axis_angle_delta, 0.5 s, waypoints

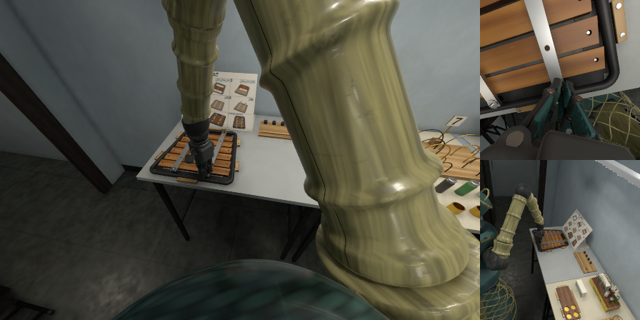R 632 -40 49, 0 1 -100, -87 -50 0, 7. Base. Head -18 45. Camera 128 -25 593, 67 -22 -71, -31 -95 0

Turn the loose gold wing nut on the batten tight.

position: 0.0 0.0 0.1; rotation: 0.01 0.01 -1.00 8.5; gripper: 0.0
base: 0.0 0.0 0.0
head: 0.1 0.0
